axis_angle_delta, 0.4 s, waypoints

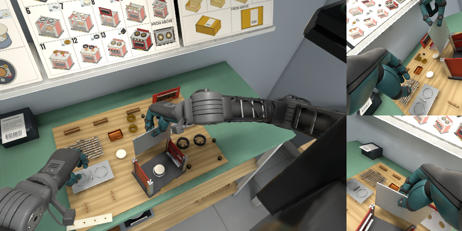R 438 23 227, 4 27 -96, 99 11 7, 0, tips 16 39 124, 24 55 125, 7 53 125, -10 41 61. L 435 251 211, 20 -17 -96, -74 62 -26, 15, tips 15 -32 124, 24 -62 125, 7 -62 125, -10 -40 66. Base. Camera 113 222 798, 48 -39 -79, -55 -83 9

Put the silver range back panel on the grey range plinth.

right position: -0.1 0.1 -0.8; rotation: 0.31 -0.32 0.90 3.1; gripper: 0.1; thumb: 0.0 0.6 -0.2; index: 0.0 -0.2 -0.1; middle: 0.0 -0.3 -0.1; ring: 0.0 0.0 0.1
left position: 0.0 0.0 0.0; gripper: 1.6; thumb: 0.0 0.0 0.0; index: 0.0 0.1 0.0; middle: 0.0 0.0 0.0; ring: 0.0 0.0 0.0
base: 0.0 0.0 0.0
